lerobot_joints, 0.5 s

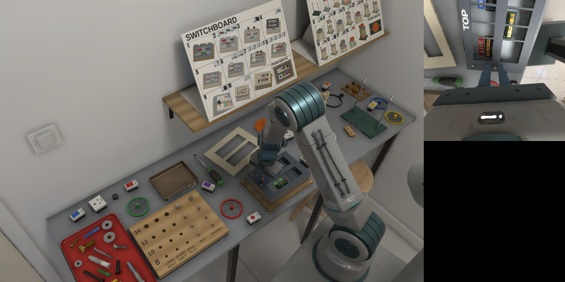R joints -4 35 -25 127 35 24 40, 437 -115 85, 0 -1 -100, -100 -1 0, 16. Torso joints 552. Base. Camera 13 599 1182, 47 -49 -74, -72 -70 0
{"j1.pos": -4.2, "j2.pos": 34.9, "j3.pos": -24.6, "j4.pos": 127.2, "j5.pos": 35.1, "j6.pos": 24.1, "j7.pos": 40.3, "grip.pos": 15, "t1.pos": 551.7, "forward.pos": 0.0, "left.pos": 0.0, "turn_left.pos": 0.0}

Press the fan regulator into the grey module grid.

{"j1.pos": 13.3, "j2.pos": 36.9, "j3.pos": -18.9, "j4.pos": 115.5, "j5.pos": 25.3, "j6.pos": 26.7, "j7.pos": 13.2, "grip.pos": 55, "t1.pos": 551.6, "forward.pos": 0.0, "left.pos": 0.0, "turn_left.pos": 0.0}
